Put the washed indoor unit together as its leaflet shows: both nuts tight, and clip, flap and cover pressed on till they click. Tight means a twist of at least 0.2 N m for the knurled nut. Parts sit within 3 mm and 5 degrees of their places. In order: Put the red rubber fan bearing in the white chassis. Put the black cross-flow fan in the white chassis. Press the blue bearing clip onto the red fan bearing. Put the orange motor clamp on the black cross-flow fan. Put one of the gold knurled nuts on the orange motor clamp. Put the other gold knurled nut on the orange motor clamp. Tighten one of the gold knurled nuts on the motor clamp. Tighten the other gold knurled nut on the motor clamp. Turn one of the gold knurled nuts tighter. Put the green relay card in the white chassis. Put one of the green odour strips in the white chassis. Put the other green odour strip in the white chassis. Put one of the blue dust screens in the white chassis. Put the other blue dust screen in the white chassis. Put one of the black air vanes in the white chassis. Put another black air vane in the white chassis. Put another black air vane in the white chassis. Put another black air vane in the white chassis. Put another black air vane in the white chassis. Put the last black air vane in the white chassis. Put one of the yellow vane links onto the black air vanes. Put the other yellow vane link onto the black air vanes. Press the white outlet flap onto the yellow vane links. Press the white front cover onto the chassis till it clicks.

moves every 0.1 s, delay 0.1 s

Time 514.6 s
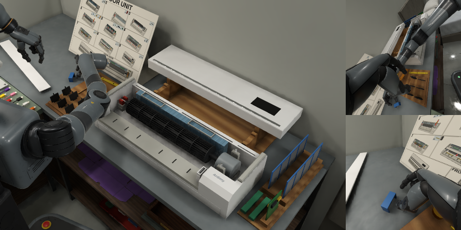C544 R382782621439579500499499600021t517520623i526572625m506544575r487540567e427736508 L363713549500600500400500499018t517478624i526430625m506456575r487460566e256692532

R502485500
R501491500
hold
hold
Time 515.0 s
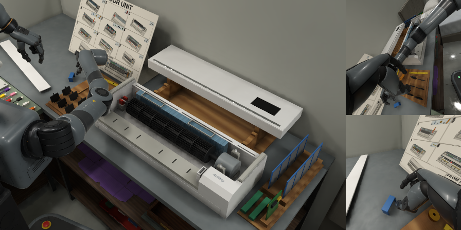C544 R383777621439579500499499600021t517520623i526572625m506544575r487540567e430733508 L363713549500600500400500499018t517478624i526430625m506456575r487460566e256692532

hold
hold
R498498498500501495500t500494500i501506500
R496496496499503491500t500489500i501512500
R494494495499504487500t500489500
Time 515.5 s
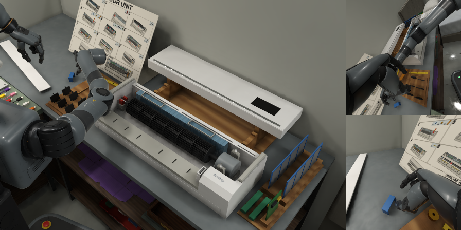C544 R382777621443582501500499600025t517518624i526575625m506544575r487540567e431733508 L363713550500600500400500499018t517478624i526430625m506456575r487460566e256692532

R492494494499505485500
R491494493499505484500
R492494493499506483500
R491494494499506483500
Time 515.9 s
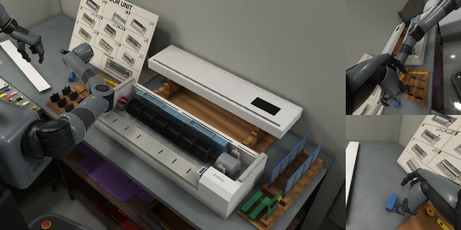C544 R380775618463593503508500600039t517509624i527584625m506544575r487540567e433729509 L363713549500600500400500499018t517478624i526430625m506456575r487460566e256692532

R491494494498505483500
R491494494498505483500
R491495494499506484500
R493500495499505487500
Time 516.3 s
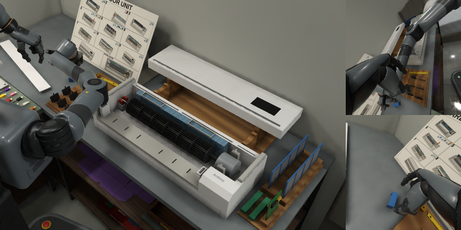C544 R377773616488599503517499599039t517509624i527584625m506544575r487540567e427724511 L363713549500600500400500499018t517478624i526430625m506456575r487460566e256692532

R495505496499503490500
R498506498
R499503499500500498500
R501501500
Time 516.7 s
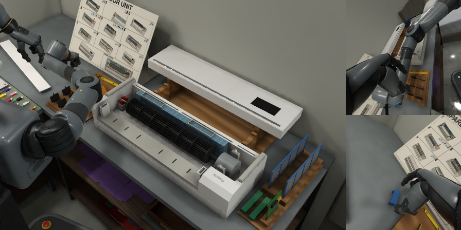C544 R375774614500600502521498598039t517509624i527584625m506544575r487540567e422723513 L363713549500600500400500499018t517478624i526430625m506456575r487460566e256692532

R500500500
hold
hold
R499500500
R498500500500499500500
